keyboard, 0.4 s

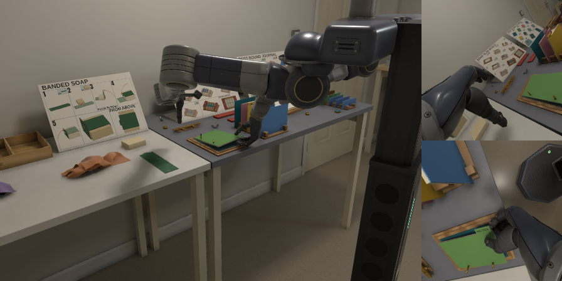R 110 538 1369, -77 50 40, 50 86 -11, 13, tips 15 33 124, 22 62 126, 4 60 125, -13 61 122, -28 63 109. L -124 389 1292, 4 85 53, -5 53 -85, 96, tips 15 12 123, 21 -106 124, 4 -106 125, -13 -107 122, -28 -104 102. Base. Camera 583, -1 38 93, 100 2 0

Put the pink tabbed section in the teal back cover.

R> d26 r4 s14 x1 index -1 -1 0
